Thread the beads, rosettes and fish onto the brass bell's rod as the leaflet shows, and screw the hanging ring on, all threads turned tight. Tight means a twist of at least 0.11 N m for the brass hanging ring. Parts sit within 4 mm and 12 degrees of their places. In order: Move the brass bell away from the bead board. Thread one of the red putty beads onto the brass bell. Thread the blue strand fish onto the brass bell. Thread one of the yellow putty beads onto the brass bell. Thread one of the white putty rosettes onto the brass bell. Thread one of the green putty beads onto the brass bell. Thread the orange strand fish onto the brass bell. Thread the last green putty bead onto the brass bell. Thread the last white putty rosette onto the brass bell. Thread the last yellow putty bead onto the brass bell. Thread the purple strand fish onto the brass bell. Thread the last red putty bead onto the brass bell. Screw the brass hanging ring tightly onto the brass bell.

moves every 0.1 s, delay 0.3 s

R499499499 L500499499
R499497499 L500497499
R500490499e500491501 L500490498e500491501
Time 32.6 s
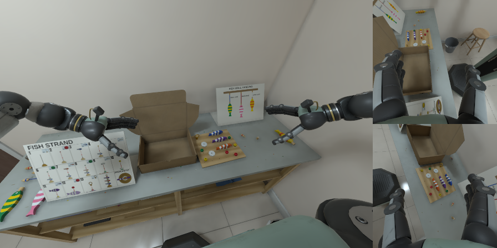C542 R589588345432566534513466593126t500425645i523574647m500574647r477574647e639536241 L442591332583555509505508400126t500576645i523426647m500426647r477426647e360567254 E486542

R500482498e500484501 L499482498e500484501
R500475498e500481501 L499476498e501479502
R499476498e500481502 L500478498e501480502
R499479499e500481502 L500479499e501480501
R499482499e500482502 L499481499e501481501
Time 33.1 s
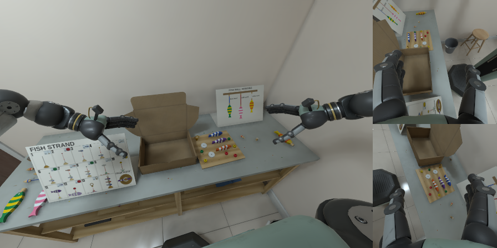C542 R589586345432566534513466593126t500425645i523574647m500574647r477574647e639536241 L442589331583555509505508400126t500576645i523426647m500426647r477426647e360566254 E486542

R499482499e500482502 L499482499e501482501
R499481498e500481501 L500481499e501482501
R500484498e500482501 L500485498e500483500
Re501488502 L499492498e500489500
R499497499
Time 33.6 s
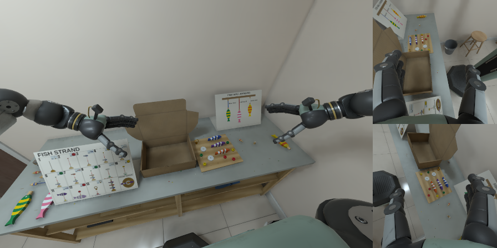C542 R589586345432566533513466593126t500425645i523574647m500574647r477574647e639536241 L442589332583555509505508400126t500576645i523426647m500426647r477426647e360566254 E486542

L500500499
hold
hold
hold
Li500496498r500496498
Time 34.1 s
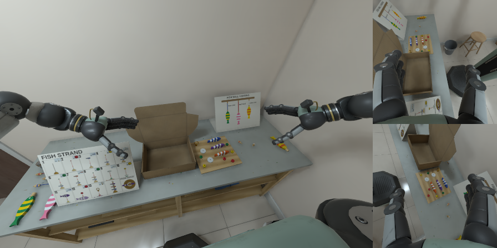C542 R589588345432566533513466593126t500425645i523574647m500574647r477574647e639536241 L442591331583555509505508400126t500576645i523426647m500426647r477426647e360567254 E486542

Li500487494r500487494
Li500481490r500481490
Li500477486r500477486
Li500483488r500483488
Li500490492r500490492
hold
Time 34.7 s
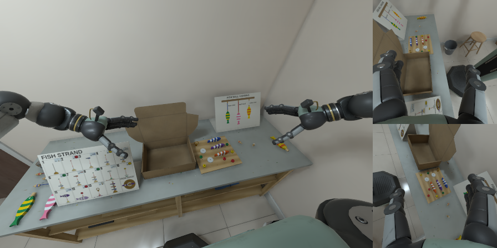C542 R589588345432566534513466593126t500425645i523574647m500574647r477574647e639536241 L442591331583555509505508400126t500576645i523411639m500426647r477411639e360567254 E486542

hold
Lt500498500i500504503m500501499r500504503
Lt500504497i500512509m500505501r500512509
Lt500491503i500513509m500515504r500513509
Lt500488504i500513509m500515504r500513509
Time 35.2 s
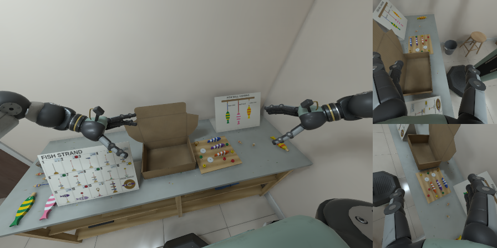C542 R589588345432566534513466593126t500425645i523574647m500574647r477574647e639536241 L442591331583555509505508400126t500576645i523398630m500426647r477398630e360567254 E486542

Lt500487504i500514508m500515503r500514508
Lt500491503i500514507m500515503r500514507
Lt500493502i500514507m500515502r500514507
Lt500493501i500515506m500515501r500515506
Li500515505m500515500r500515505
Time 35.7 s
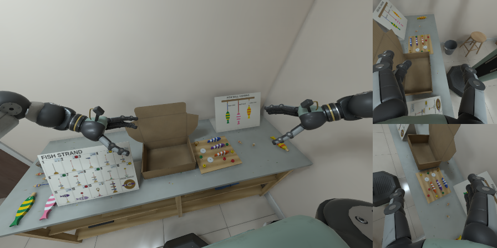C542 R589588345432566534513466593126t500425645i523574647m500574647r477574647e639536241 L442591331583555509505508400101t500564648i523419644m500446651r477419644e360567254 E486542

Lt500496500i500515504m500515499r500515504
Lt500496500i500515503m500515499r500515503
Lt500495500i500513502m500515498r500513502
Lt500495500i500510501m500514498r500510501
Lt500494500i500508500m500514497r500508500
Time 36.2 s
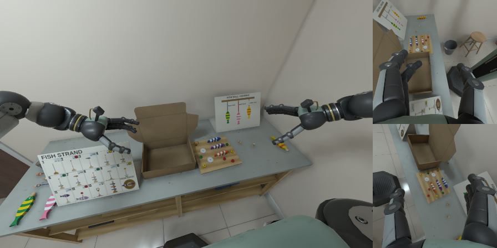C542 R589588345432566534513466593126t500425645i523574647m500574647r477574647e639536241 L442591331583555509505508400073t500557649i523439651m500467652r477439651e360567254 E486542

L499499498t500493499i500506500m500514496r500506500
L499499497t500492499i500506499m500514496r500506499
Lt500492499i500505499m500513495r500505499
Lt500491498i500505499m500513494r500505499
L499499499t500492497i500505499m500513493r500505499
